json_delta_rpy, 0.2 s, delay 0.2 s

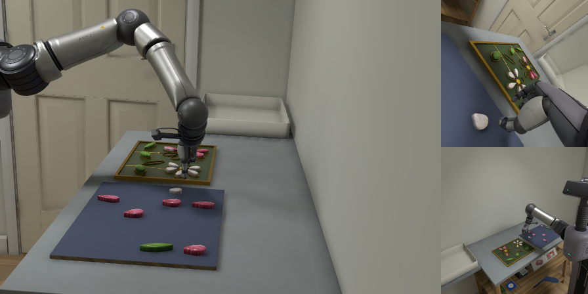R 224 -525 57, 0 0 -100, 87 50 0, 23, tips 12 14 104, 12 64 105, 6 36 63, -8 34 55. Base. Camera -894 -1115 520, 87 38 -30, 42 -91 5

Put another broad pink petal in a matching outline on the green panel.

{"arm": {"position": {"x": -29.5, "y": -8.6, "z": -6.0}, "rotation": {"roll": 0.0, "pitch": -0.1, "yaw": -1.1}, "grip": 0.29}}
